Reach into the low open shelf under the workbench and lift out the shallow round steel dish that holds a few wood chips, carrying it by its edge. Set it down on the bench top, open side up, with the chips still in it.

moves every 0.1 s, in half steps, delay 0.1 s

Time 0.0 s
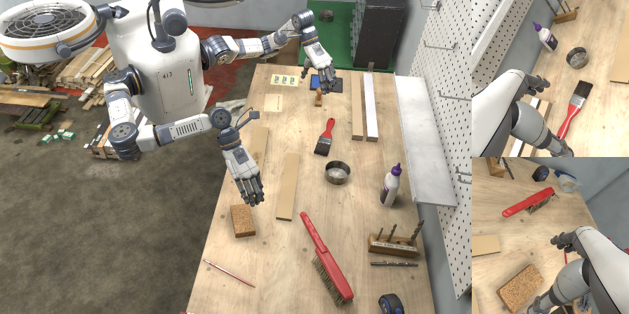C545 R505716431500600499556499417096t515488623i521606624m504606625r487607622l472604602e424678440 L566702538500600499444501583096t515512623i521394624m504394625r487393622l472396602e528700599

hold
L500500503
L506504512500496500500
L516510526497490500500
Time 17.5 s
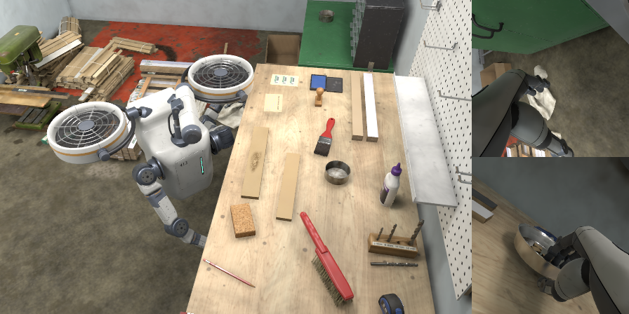C545 R521914483560579488577438485026t515527624i521567625m504567625r488568622l472570609e429841484 L493830673457588519415468458096t515512623i521394624m504394625r487393622l472396602e456812613

Rt500505500i500495500m500495500r500494500l500495500
Rt500505500i500495500m500495500r500500499l501495500
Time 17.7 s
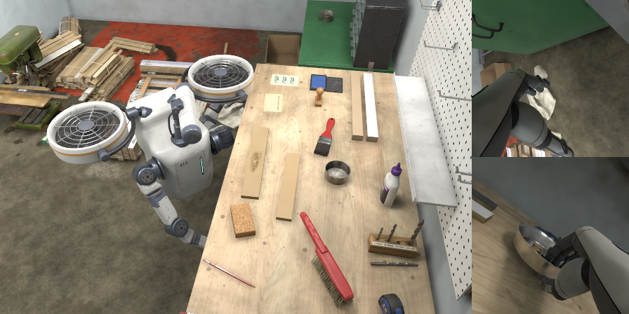C545 R521914483560579488577438485019t515530624i521564625m504565625r487565622l472567609e429841484 L493830673457588519415468458096t515512623i521394624m504394625r487393622l472396602e456811613

Rt500504500i500495500m500495500r500500499l501495500
R498502499t500504500i500495500m500495500l500495500
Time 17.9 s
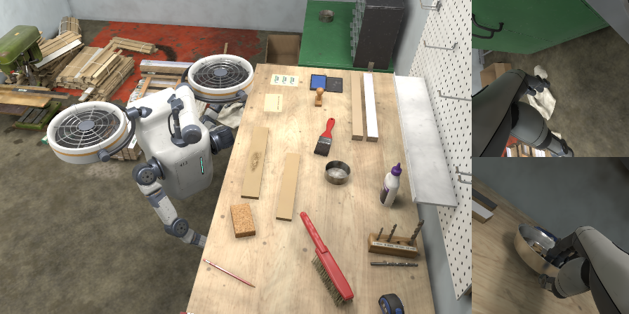C545 R521914483560579488577438485014t515533624i521561626m504562625r487565622l472564609e429841484 L493830673457588519415468458096t515512623i521394624m504394625r487393622l472396602e456811613

Rt500505500i500494500m500495500l500495500
Ri500494500m500501500l500495500
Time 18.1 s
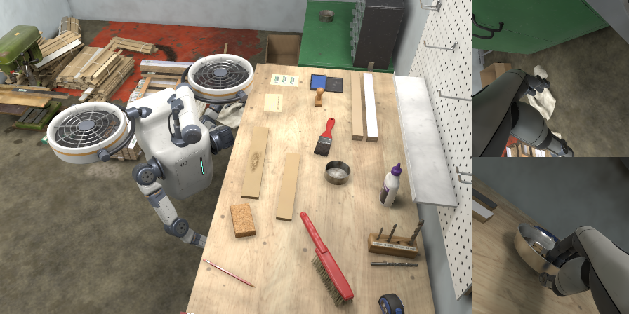C545 R521914483560579488577438485009t515535624i521558626m504559625r487566622l473561609e429841484 L493830673457588519415468458096t515512623i521394624m504394625r487393622l472396602e456812613

Rt500505500i500494500m500501500l500495500
Rt500505500i500499499l500495500
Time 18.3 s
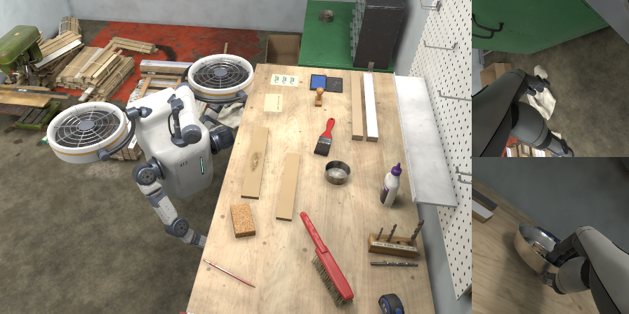C545 R521914483560579488577438485005t515537625i521556626m504558626r487566622l472558609e429841484 L493830673457588519415468458096t515512623i521394624m504394625r487393622l472396602e456811613

R497498500t500503499i500495498m500497499l500496500
R494482501500500497500t502517492i499487494m500494497r500497499
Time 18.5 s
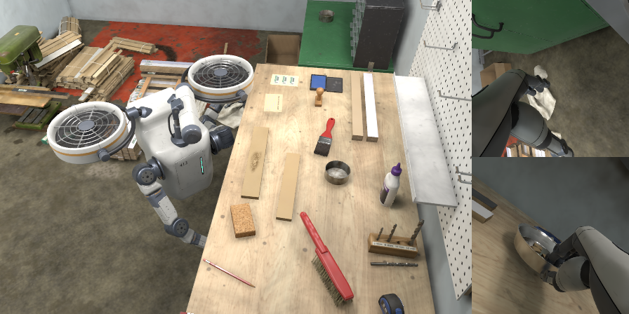C545 R521914483560579488577438485002t515540625i521555627m504559626r487566622l472554609e429841484 L493830673457588519415468458096t515512623i521394624m504394625r487393622l472396602e456812613

R490460500499500492500t504530483i498480491m500490495r500495499
R479436495498500486500t505536478i498478489m501490495
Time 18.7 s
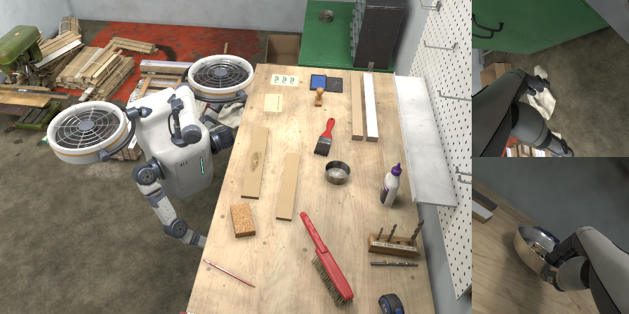C545 R521913483560579488577439485001t515540625i521554626m504558625r487565622l472553609e427841482 L493830673457588519415468458096t515512623i521394624m504394625r487393622l472396602e456812613

R465422487497500483500t504529485i498481492m501492497
R446422476t503524489i498483493m501494498e418482437
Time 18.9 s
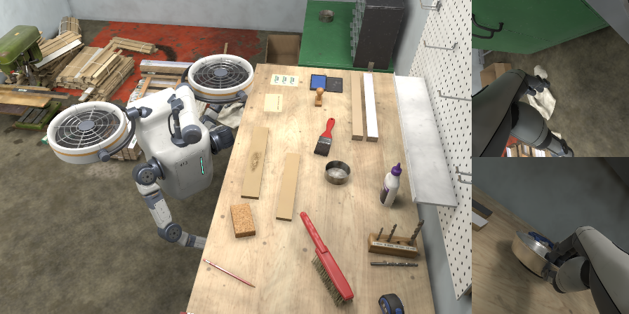C545 R518906482564576487575435485000t515542623i522554626m504557624r487564621l472552609e421842477 L493830673457588519415468458096t515512623i521394624m504394625r487393622l472396602e456812613

R428426466499498494500i500482492
R422432464501496496500t506528486i500480491m500493497r500497499
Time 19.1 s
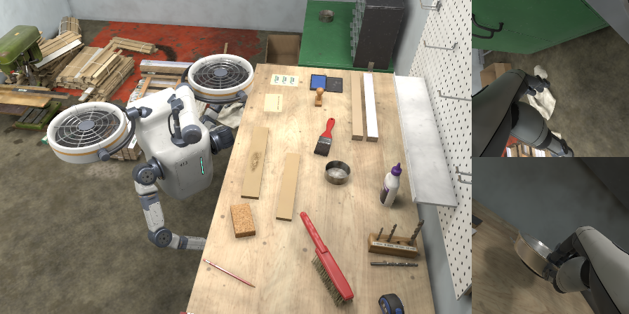C545 R512898479567573486572432486000t514542623i519555626m505556625r487562621l472552609e411840470 L493830673457588519415468458096t515512623i521394624m504394625r487393622l472396602e456811613

R420438460501494496500t506532482i497479490m500492496
R419442459t506535479i496478489r500495499
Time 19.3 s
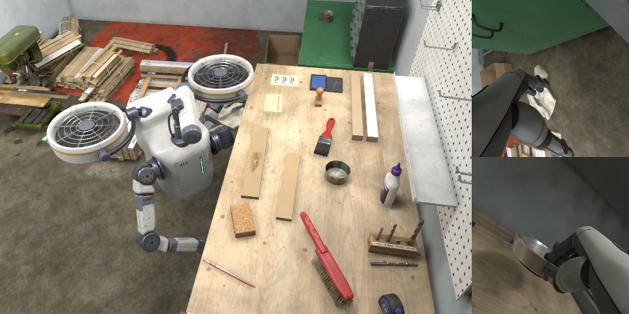C545 R504891475567573487572432486000t515542624i523553626m505556625r487563621l472552609e401836464 L493830673457588519415468458096t515512623i521394624m504394625r487393622l472396602e456811613

R419442459500496497500e420440460
R419442459m500492496e426434467
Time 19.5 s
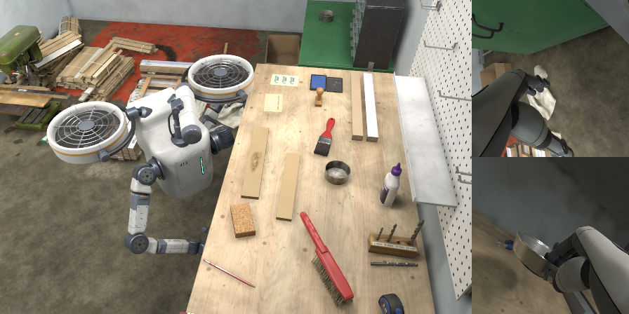C545 R494885471568573488572431488000t515542623i522554626m504556625r487562621l472552609e391830459 L493830673457588519415468458096t515512623i521394624m504394625r487393622l472396602e456811613

R419442459501496498500i497477488r501495498
R417444458501496498500
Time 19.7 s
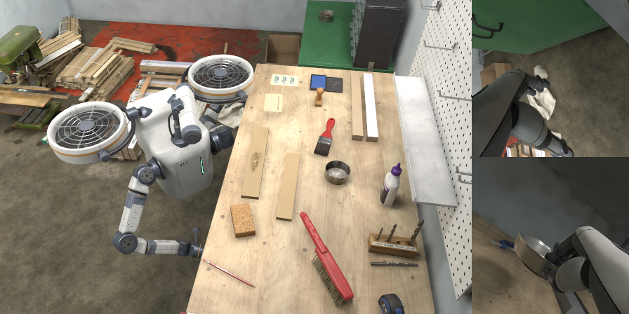C545 R485879466568573489572431489000t515543623i522554626m504556625r487562622l472552609e382823455 L493830673457588519415468458096t515512623i521394624m504394625r487393622l472396602e456812613

R419446459500496497500
R419444459500496497500
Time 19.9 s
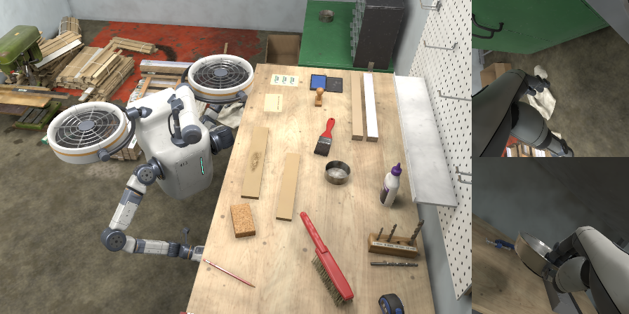C545 R476873461568573490572431489000t516543623i522554626m504556625r488561621l472552609e373814454 L493830673457588519415468458096t515512623i521394624m504394625r487393622l472396602e456812613

R419444459501496498500
R418444457
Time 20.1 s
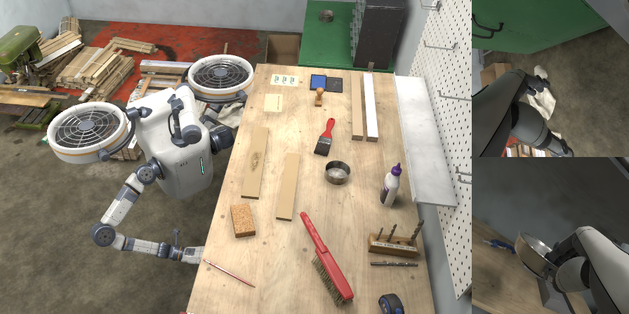C545 R467867457568572491572431491000t516543623i522554626m504556625r488561621l472552609e365806454 L493830673457588519415468458096t515512623i521394624m504394625r487393622l472396602e456812613

R418446457501496498500
R418444457
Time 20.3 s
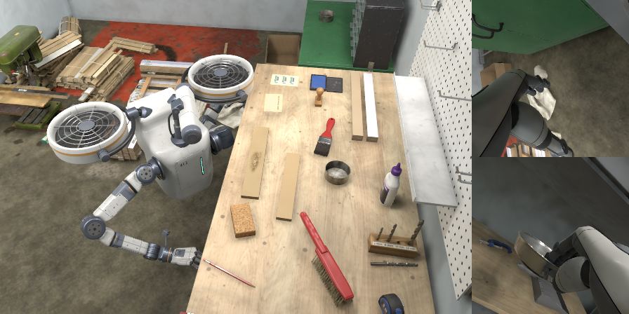C545 R458861452568573492572431491000t516543623i522554626m504556625r488561621l472552609e358797457 L493830673457588519415468458096t515512623i521394624m504394625r487393622l472396602e456812613

R415444457500496497500
R423448460
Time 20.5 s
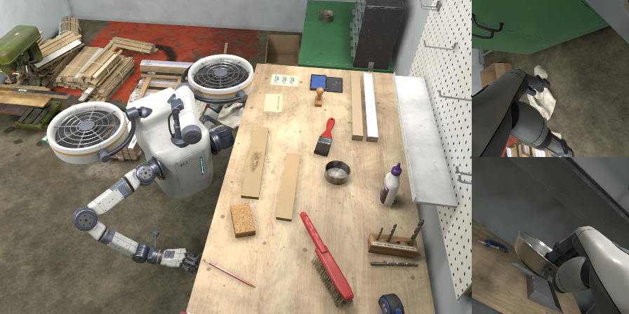C545 R449855447568573493572431492000t516543623i522554626m504556625r488561621l472552609e352790461 L493830673457588519415468458096t515512623i521394624m504394625r487393622l472396602e456812613

R428454463501498498500
R446464472501498498500
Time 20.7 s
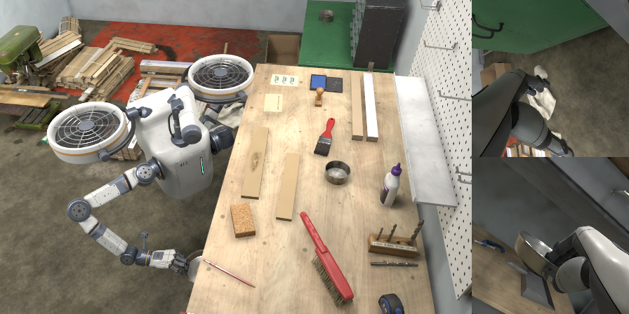C545 R440849443569572493572431493000t516543623i522554626m504556625r488561621l472552609e348784467 L493830673457588519415468458096t515512623i521394624m504394625r487393622l472396602e456812613

R466476483
R484488491
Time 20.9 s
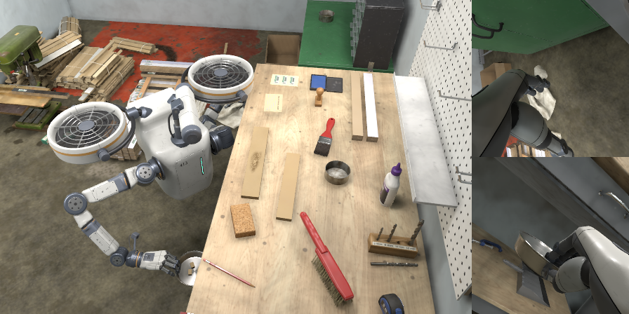C545 R434846440569572494572431493000t516543623i522554626m504556625r488561621l472552609e346781470 L493830673457588519415468458096t515512623i521394624m504394625r487393622l472396602e456812613

R495496497500500500500t505533480m501491495
hold
